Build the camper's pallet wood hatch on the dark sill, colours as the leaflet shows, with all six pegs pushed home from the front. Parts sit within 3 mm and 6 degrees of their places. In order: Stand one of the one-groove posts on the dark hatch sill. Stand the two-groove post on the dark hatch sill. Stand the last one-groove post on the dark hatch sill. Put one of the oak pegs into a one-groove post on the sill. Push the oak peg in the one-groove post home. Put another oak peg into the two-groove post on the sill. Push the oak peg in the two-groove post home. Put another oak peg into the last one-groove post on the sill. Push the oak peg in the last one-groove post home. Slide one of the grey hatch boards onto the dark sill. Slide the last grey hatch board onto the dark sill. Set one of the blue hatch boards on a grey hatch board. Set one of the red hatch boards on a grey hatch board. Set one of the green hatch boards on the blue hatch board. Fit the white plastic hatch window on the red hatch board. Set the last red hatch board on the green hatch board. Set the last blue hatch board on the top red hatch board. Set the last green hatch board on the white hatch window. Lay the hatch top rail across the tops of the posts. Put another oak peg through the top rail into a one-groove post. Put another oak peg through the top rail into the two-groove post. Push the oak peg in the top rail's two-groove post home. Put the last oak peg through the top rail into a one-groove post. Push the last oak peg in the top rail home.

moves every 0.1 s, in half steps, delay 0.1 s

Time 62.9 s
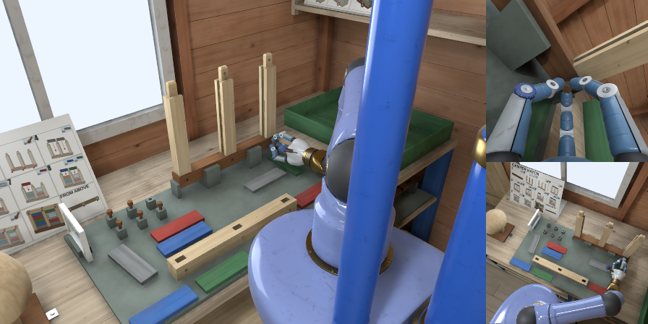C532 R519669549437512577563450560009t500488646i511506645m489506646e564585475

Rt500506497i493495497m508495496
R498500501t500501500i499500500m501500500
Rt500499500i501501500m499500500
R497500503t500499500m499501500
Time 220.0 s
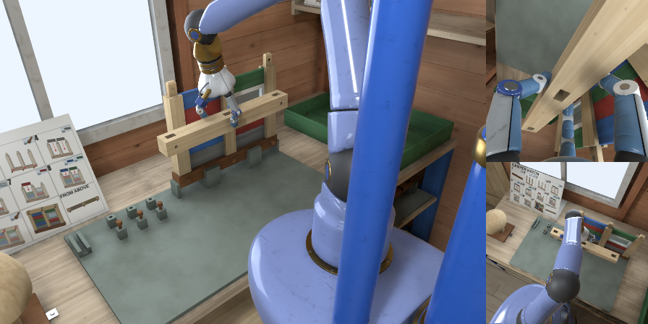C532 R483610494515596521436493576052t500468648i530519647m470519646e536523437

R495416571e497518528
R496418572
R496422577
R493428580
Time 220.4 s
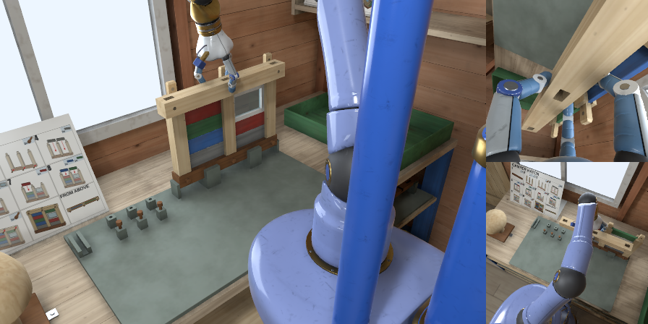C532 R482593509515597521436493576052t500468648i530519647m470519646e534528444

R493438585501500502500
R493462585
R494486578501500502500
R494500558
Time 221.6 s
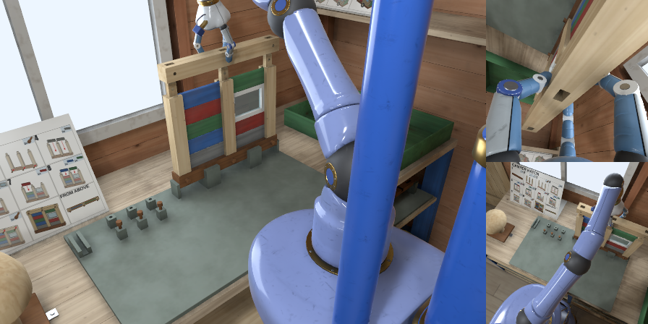C532 R479586532514597520436494576052t500468648i530519647m470519646e519546457

hold
R501504497
R499510498
R500514500
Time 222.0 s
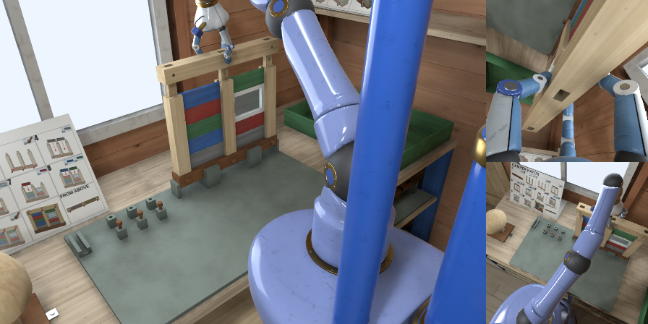C532 R479588531514597520436494576052t500468648i530519647m470519646e519545457

R502512499
R502506499
hold
hold
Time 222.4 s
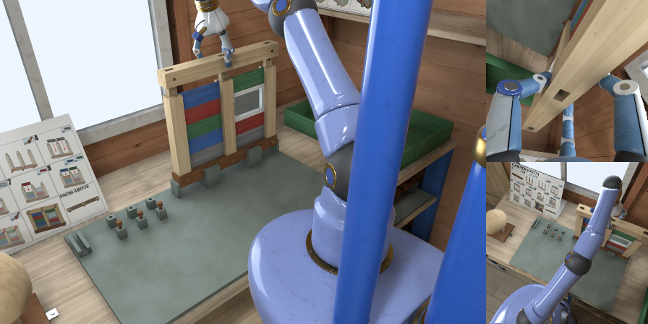C532 R479589531514597520436494576052t500468648i530519647m470519646e520545457

R499510498497500499500
R499520498
R500528500
R502528499
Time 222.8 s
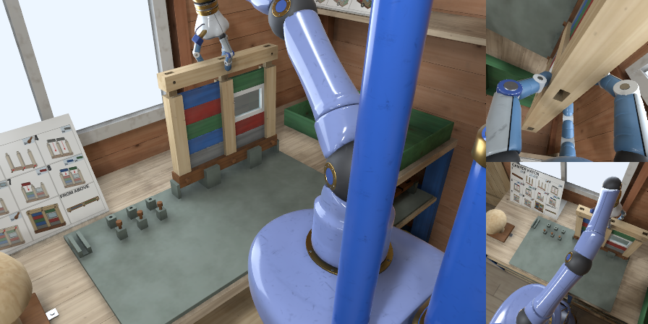C532 R479594531515597519436495576052t500468648i530519647m470519646e521545458

R500524500
R500516500
R500508500
hold
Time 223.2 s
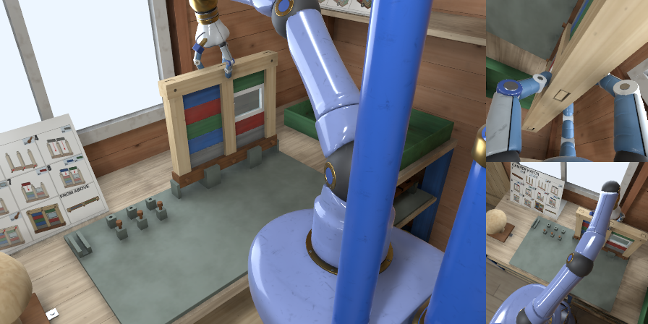C532 R479597531515597519436495577052t500468648i530519647m470519646e522545458

R500502500i499496500m500496501
Ri499494499m500494500
Ri498492499m501491500
Ri497485498m502485499
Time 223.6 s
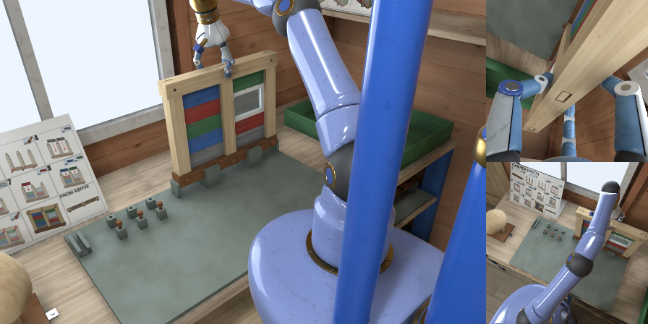C532 R479597531515597519436495576053t500472647i530523647m470523647e522545458

Rt500520492i495483497m504484498
Ri492482496m507482496
hold
R500502500t500517494i499496500m500496499
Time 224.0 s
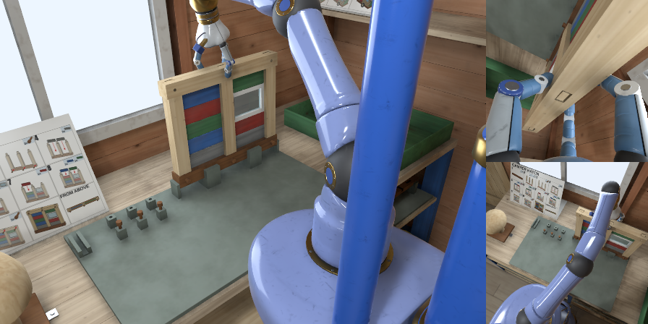C532 R479597531515597519436495576052t500470647i530521647m471521647e522545458

Rt500507498i500499500m500499500
R500500500t500501500i501501500m500501500
Rt500498500i501499500m499499500
R500498500t500498500i502499500m498499500
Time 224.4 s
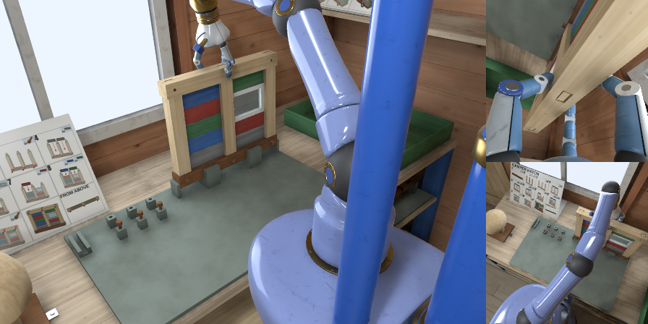C532 R479597531515597519436495576056t500469647i531524647m470524647e522545458

Rt500498500i503500500m497500500
R500496500t500495499i506502500m495501500
R500492500t500486499i510503500m491502500
R500484500t500481498i511503499m490502499
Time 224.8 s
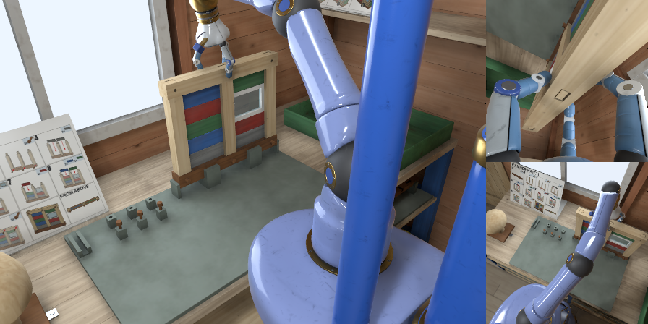C532 R479596531515597519436495576070t500460647i538525647m464524647e522545458

R501472497t500487499i507500499m494500499
R503460497t500496500i502499499
R503462497t500502501i499498500
R501472497m500499500
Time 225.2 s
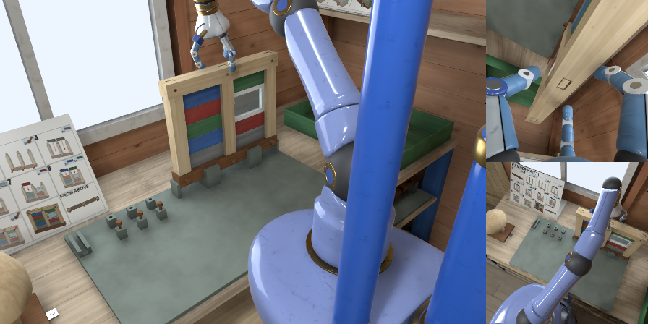C532 R479589531515597519436495577080t500451646i542525646m459524646e520545457

R500486500
Rt500501500
hold
hold
R501496484498500501500t500505500i496497500m504497500e517492499
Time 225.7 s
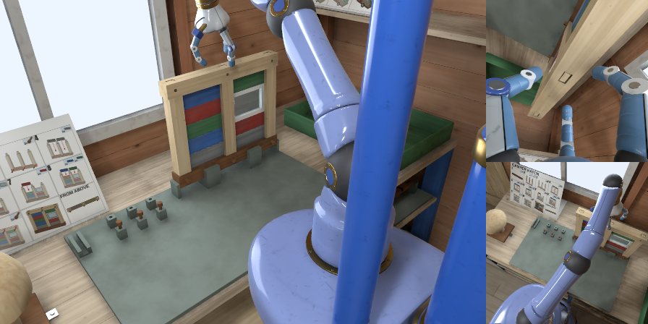C532 R479587531515597519436495576079t500453647i541524647m459524646e519545457

R503492468495500504500t500510500i491494500m509495500
R505488445493500508500t500512500i490494500m510494500
R503492426492498510500t500512500i490494500m510494500
R495506409490498511500t500512500i489494500m510494500
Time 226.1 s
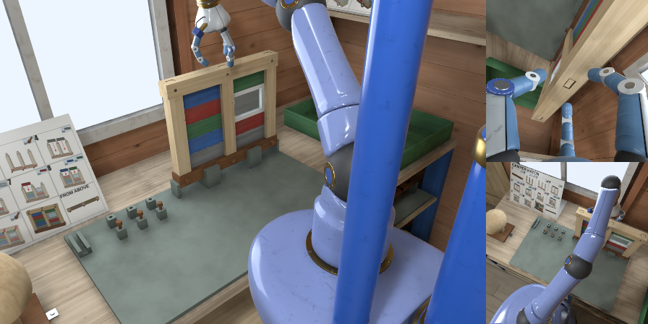C532 R479586520510598515436495576056t500465647i532518647m468518647e528537453

R485522401488500512500t500512500i489494500m510494500
R474544406488500512500t500511500i489494500m510494500
R467560418490500511500t500506500i495497500m504498500
R460574433493500508500t500504500i495497500m505498500
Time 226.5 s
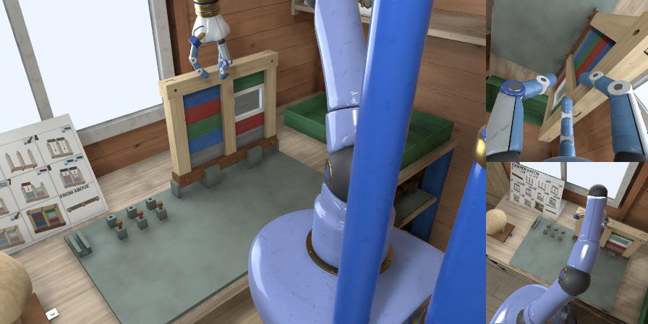C532 R476593503503599510436495576033t500477647i521512647m478512647e536528444

R455582441494500507500t500502499i497498499m503499499e497504503
R451586448t500506498i492496497m508495497e490512516
R452586454495500504500t500501500i499499500m501499500
R450588459497500503500t500503499i496498499m504498499
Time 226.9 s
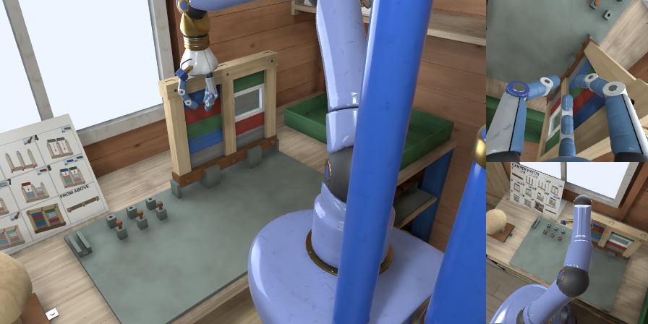C532 R465612490500600506436495577020t500482646i515509645m484509645e533530447

R449590462497502503500t500497501i503501501m498501501
R449590466t500498501i502501501m499501501
R448590469499500503500
R446590470e453544526
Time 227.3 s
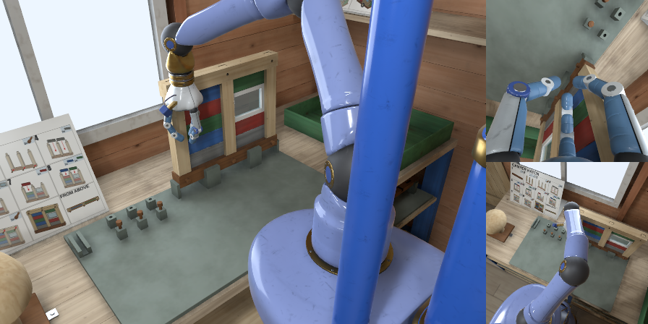C532 R455629483499600505437496578024t500480647i517510646m483510646e524537451

R445590472
R444590475499500503500
R444588475
R452580478
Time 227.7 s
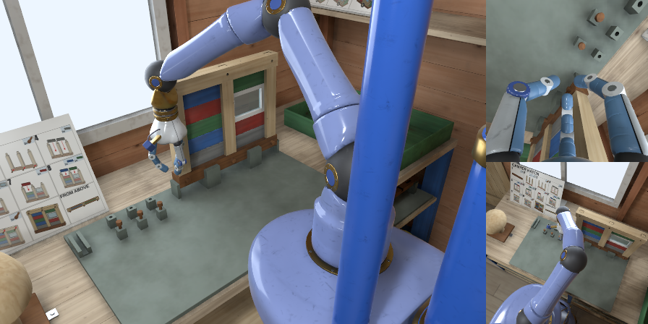C532 R444648477498600504437496578025t500479647i518510647m482511647e512548456

R458568482
R470550487
R481532491
R491514495
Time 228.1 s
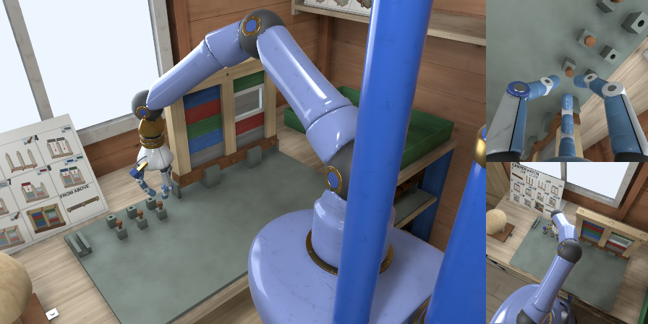C532 R436662474498600504437496577025t500479647i518510647m482511647e503555457

R497504499
hold
hold
hold
R500512500501500502500e503508507
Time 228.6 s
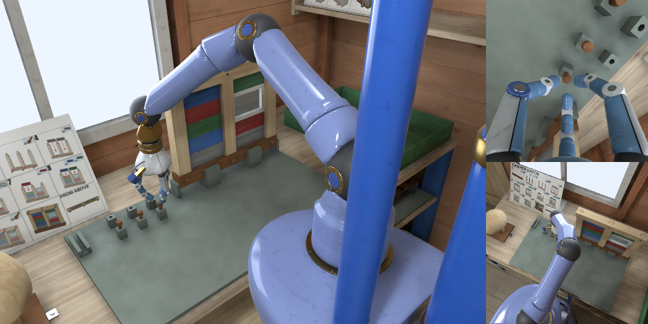C532 R435663474497600504437495577025t500479647i518510647m482511647e503556456

R500524500
R500528500
R499524498501500502500
R499514498
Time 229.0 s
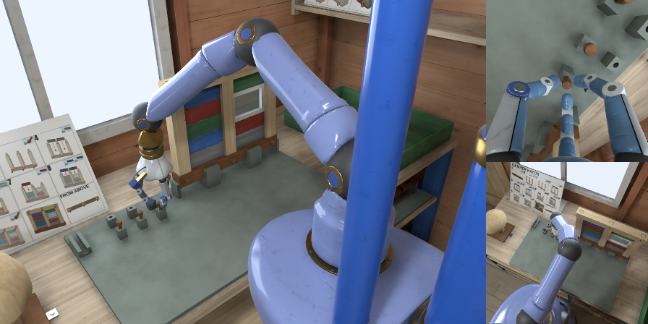C532 R435668473496600505437494577025t500479647i518510647m482511647e502558458

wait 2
R500500500
Rt500504500i497499500m502498500
Rt500506500i495498500m504497500
hold
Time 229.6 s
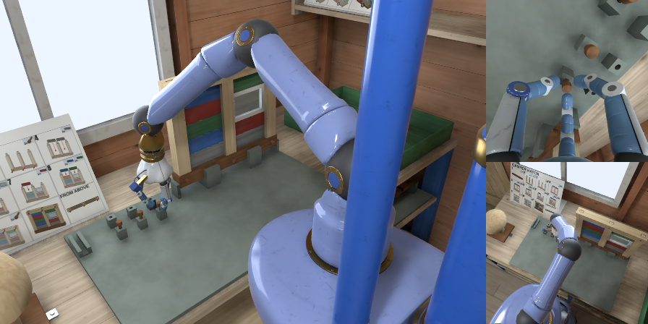C532 R435669473496600505437494577021t500482647i516509647m484509647e502559458

Rt500506500i495497500m504498500
Rt500506500i495497500m504498500
Rt500506500m504498500
Rt500502499i498498499m502499499
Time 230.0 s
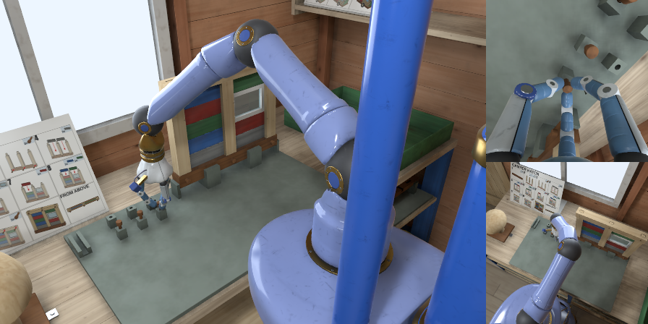C532 R435669473496600505437494577012t500488648i512507648m487508647e502559458

Rt500506496i492495495m508495495
Rt500511493i486491491m514492491
Rt500514492i483490489m517490490
Rm516491491
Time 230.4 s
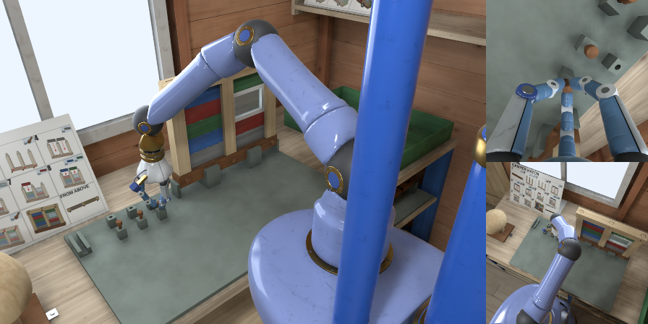C532 R435669473496600505437494577010t500488646i511506647m488507646e502559458

Ri484491490
hold
hold
R500484500
R503466501
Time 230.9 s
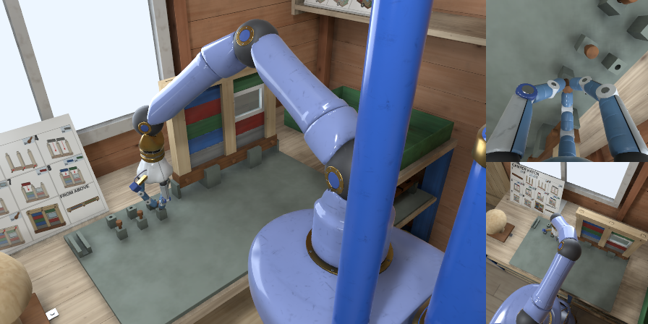C532 R435669473496600505437494577009t500489646i511506646m488507646e502558458

R509444505503500505500
R521428512507500510500
R538416520513498518500
R555412528515496524500e593414472
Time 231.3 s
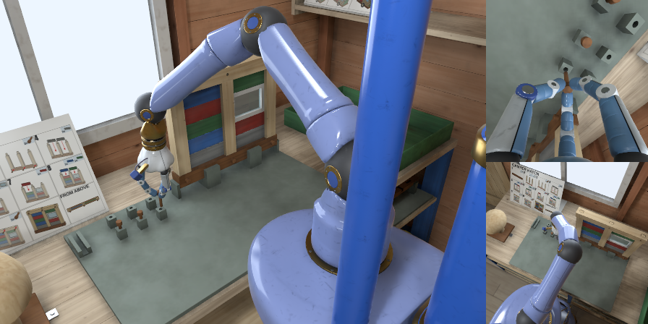C532 R438656475491599509437487577009t500489646i511506646m488507646e511546454

R565414531517496527500e602416464
R566416533520496528500e599422452
R570422536522498529500
R576430540522498529500
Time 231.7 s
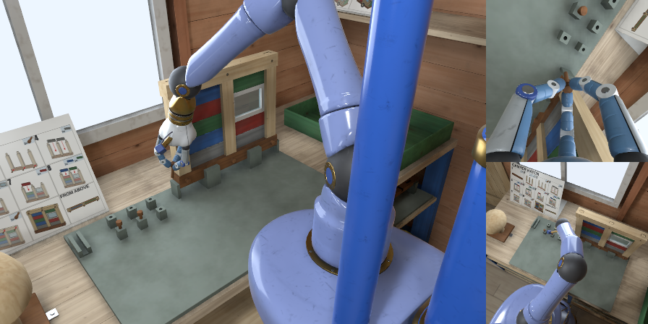C532 R450638482471593522440464572009t500489646i511506646m488507646e532528444

R582440544523498527500
R584448547525500526500t500512494i484492490m515490490
R587456550527500525500
R591462553527502525500
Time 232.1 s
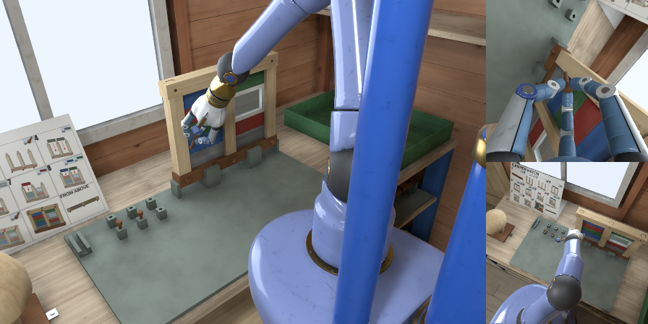C532 R469624493451578540451438561009t500489646i511506646m488507646e544519430

R591466555529502524500
R590468557529504524500
R590468560531504523500
R589470564531504523500
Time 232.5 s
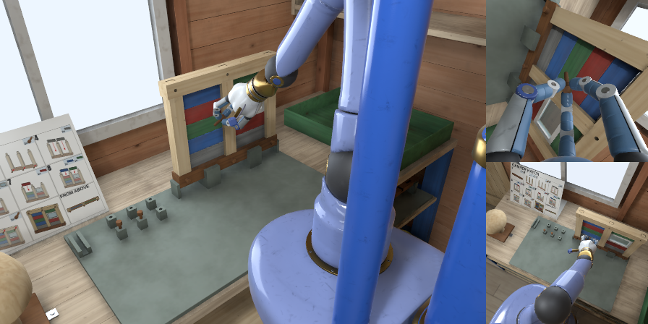C532 R486617504441561553463422549009t500489646i510506646m488507646e548517424

R584470567531506523500
R581468570531506523500
R579468571532506522500
R578468574532508522500
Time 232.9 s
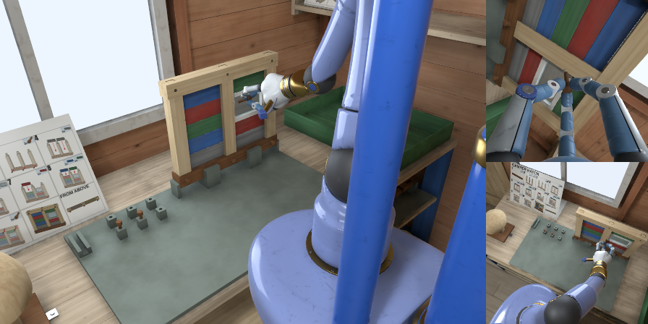C532 R505609519435535567480406529009t500489646i510506646m488506646e557521431

R576470577532508522500
R571470577532508522500
R563474570529506520500
R554476559524506518500
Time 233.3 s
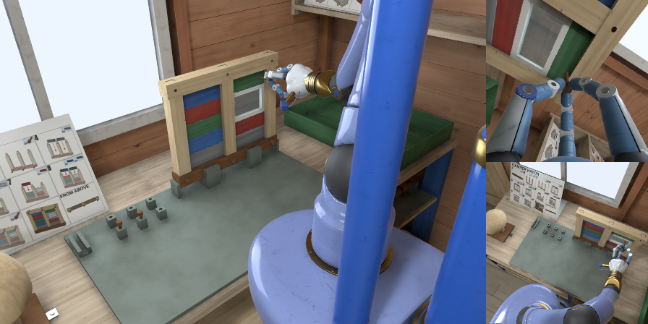C532 R520602535435509575495400508009t500489646i510507646m488506646e568530441

R540484543517504514500
R527490529513504509500
R514494516
hold
